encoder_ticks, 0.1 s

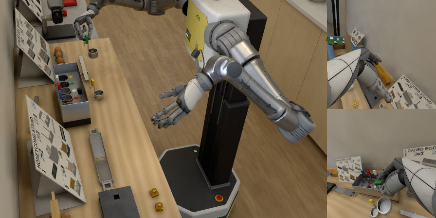R joints 4 56 5 118 87 -58 37, 556 -338 302, -2 77 -64, 100 3 0, 7, tips 16 36 135, 26 58 136, 7 60 136, -11 46 60. L joints -26 67 60 136 -117 77 -76, 427 476 495, 74 -36 -56, -41 -91 5, 104, tips 9 10 133, 25 -112 135, 6 -113 135, -11 -113 131. Torso joints 850. Base. Camera 726 1342 1267, -26 -72 -65, -95 30 6
2094,2690,2105,3393,3039,1389,2473,7,16,36,135,26,58,136,7,60,136,-11,46,60,1755,2810,2733,3596,711,2928,1185,104,9,10,133,25,-112,135,6,-113,135,-11,-113,131,850,0,0,2048

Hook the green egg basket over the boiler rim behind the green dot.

2091,2691,2105,3408,3031,1390,2486,0,18,52,130,24,50,133,6,52,132,-11,46,61,1747,2795,2744,3591,718,2922,1168,104,9,10,133,25,-112,135,6,-113,135,-11,-113,131,850,23,-32,2048
